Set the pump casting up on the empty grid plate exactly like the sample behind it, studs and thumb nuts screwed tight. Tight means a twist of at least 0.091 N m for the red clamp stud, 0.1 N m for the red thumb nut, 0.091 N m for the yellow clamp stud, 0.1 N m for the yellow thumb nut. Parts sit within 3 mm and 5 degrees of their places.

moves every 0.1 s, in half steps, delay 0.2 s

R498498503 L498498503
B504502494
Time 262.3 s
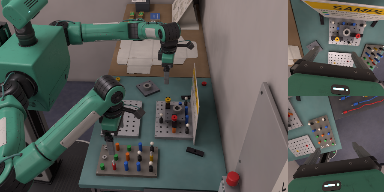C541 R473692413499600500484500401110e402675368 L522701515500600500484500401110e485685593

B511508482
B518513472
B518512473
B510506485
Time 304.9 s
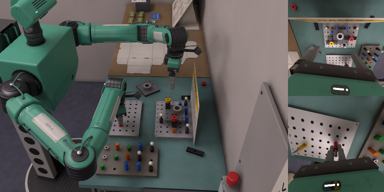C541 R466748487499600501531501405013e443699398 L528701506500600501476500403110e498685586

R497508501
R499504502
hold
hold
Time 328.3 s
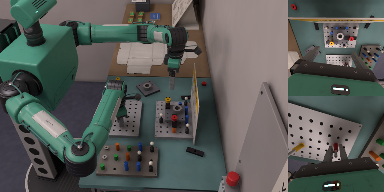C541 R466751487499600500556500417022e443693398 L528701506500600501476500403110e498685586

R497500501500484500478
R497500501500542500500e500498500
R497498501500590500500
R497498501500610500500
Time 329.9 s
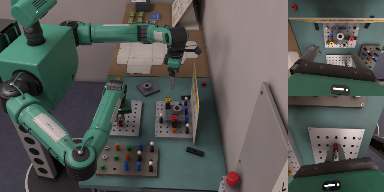C541 R466752488500600500400500507013e442701398 L528701506500600500476500403110e498685586

R497498498499612502500
R497498498499612502500
R497498498499612502500
R496498500499614502500
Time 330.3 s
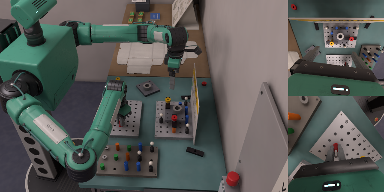C541 R466752488500600500441500580013e442703398 L528701506500600500476500403110e498685586

R497498501500610500500
R498498499500586500500
R498498499500560500500
R499500497498548499500
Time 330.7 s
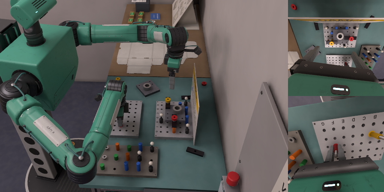C541 R465752488499600500518500598014e441707399 L528701506500600500476500403110e498685586

R498500499498544499500
R498500499499528502500
hold
R498500499500502500500
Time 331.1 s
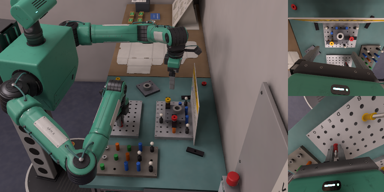C541 R466752488500600500551500586013e441709399 L528701506500600500476500403110e498685586

hold
R498500499500500500510
hold
hold
hold
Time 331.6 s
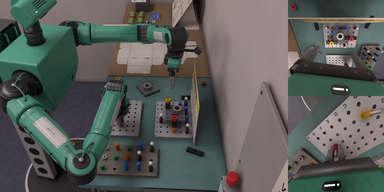C541 R466752488499600500552500586023e441709399 L528701506500600500476500403110e498685586

R497494501
R497480501e504484500
R498464499
R500442496e509446496
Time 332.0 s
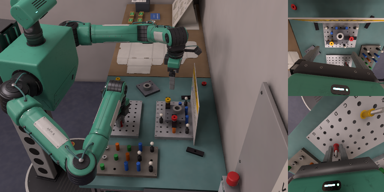C541 R466751487499600500552500585023e442707399 L528701506500600501476500403110e498685586

R502428485e502428485
R515448448500502500500e473448463
R526484411500504500500
R533506391500504500500
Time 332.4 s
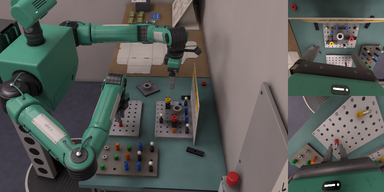C541 R467738484499600500552500586023e440695394 L528701506500600500476500403110e498685586

R532516393500504500506
R528524407
R523530423499502497500
R516530451
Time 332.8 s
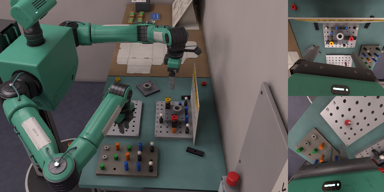C541 R474741461499600500555500584023e425696382 L528701506500600501476500403110e498685586

R506524478
R501514494
hold
hold
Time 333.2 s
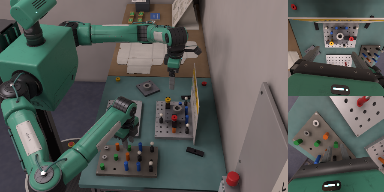C541 R477747451500600500555500583029e420698379 L528701506500600501476500403110e498685586

hold
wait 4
R498498503
hold
hold
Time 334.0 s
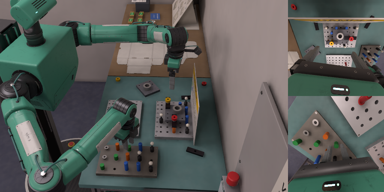C541 R477747452500600500555500583029e420698379 L528701506500600501476500403110e498685586

hold
R499512502
R501524503499500502500
R498526503
R498520503
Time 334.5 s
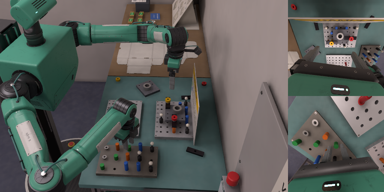C541 R477749452500600500555500583029e420700379 L528701506500600501476500403110e498685586

R499510502
hold
hold
R497498501500502500471
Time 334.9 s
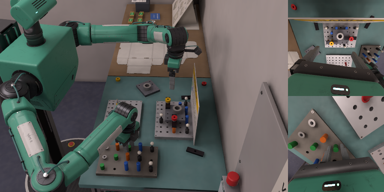C541 R477753452499600500555501583029e420701379 L528701506500600501476500403110e498685586

hold
hold
hold
hold
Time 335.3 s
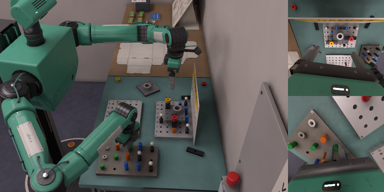C541 R477753452499600500556501583016e420701379 L528701506500600501476500403110e498685586

hold
R498484503
R499470506
R497464528
R496466556e544484527
R495476586
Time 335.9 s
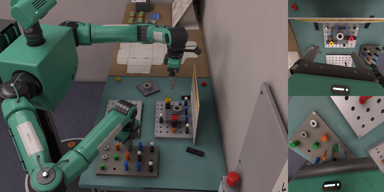C541 R477748454499600500556500583016e422699380 L528701506500600501476501403110e498685586

R496488607
R495496616
R495496616
R493498615
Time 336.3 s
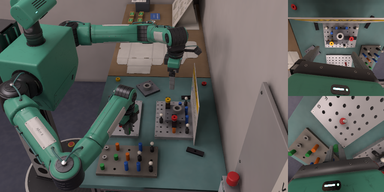C541 R476745476499600500556501583016e438699393 L528702506500600501476500403110e498685586

R493500615
R494504606
R495508588
R494512560
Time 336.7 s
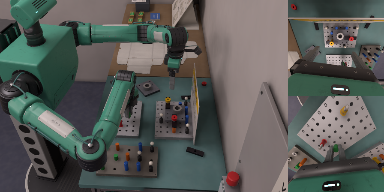C541 R475746501499600499556501583016e453701412 L528701506500600501476500403110e498685586

R496514533
R497510512
hold
hold
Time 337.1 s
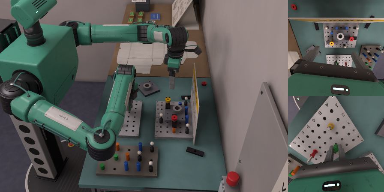C541 R475748510499600500556501583016e457703420 L528701506500600500476500403110e498685586

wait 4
R498498499
hold
hold
R498504499500498500500
R498512499
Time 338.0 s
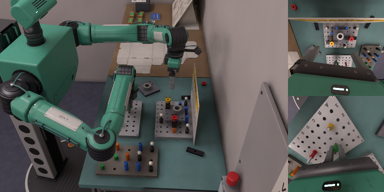C541 R475748510499600500556501583016e457703420 L528701506500600500476500403110e498685586

R497518501
R497520501
R497512501
R498504499
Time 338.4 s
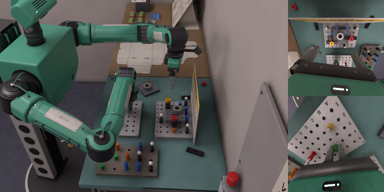C541 R475752510499600500555501583016e456705419 L528701506500600500476500403110e498685586

hold
hold
R498498499
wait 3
R497498501500500500510
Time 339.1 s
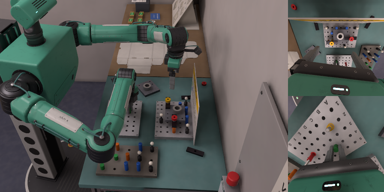C541 R475753510499600500555500583016e456705419 L528702506500600500476500403110e498685586

R497498501500500500509
hold
hold
R497492501
R498478499
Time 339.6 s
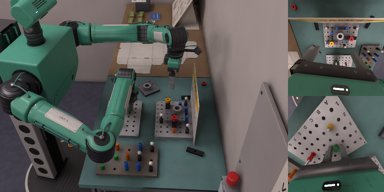C541 R475753510499600500555501583025e456705419 L528701506500600500476500403110e498685586

R496458491
R493436473
R489432444
R482452410
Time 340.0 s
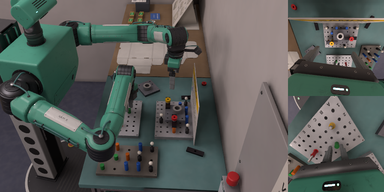C541 R474744507499600500555500583025e456701417 L528701506500600500476500403110e498685586

R480476387500500500504
R479490377
R479496377
R478500382
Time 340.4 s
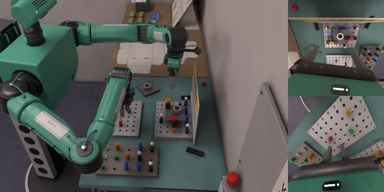C541 R471737483500600500555500583029e442697397 L528701506500600500476500403110e498685586

R480500383
R481502381
R480510387
R483528405e410498455
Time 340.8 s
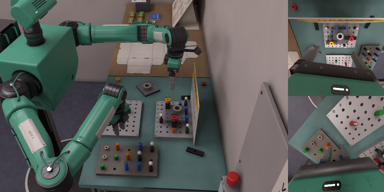C541 R467737456499600500555500583029e419696378 L528701506500600500476500403110e498685586

R489540430498500499500
R495538462
R496530488
hold
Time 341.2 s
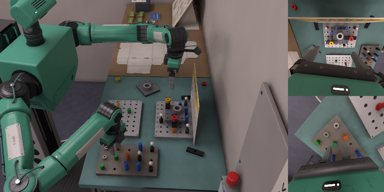C541 R464745440500600500555500584029e403697370 L528701506500600501476501403110e498685586

R499502502
R499498502
hold
hold
hold
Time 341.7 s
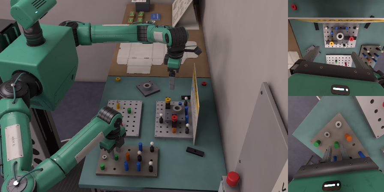C541 R464747439500600500555500583029e403698370 L528701506500600501476500403110e498685586

R500496504
hold
R500498504
hold
hold
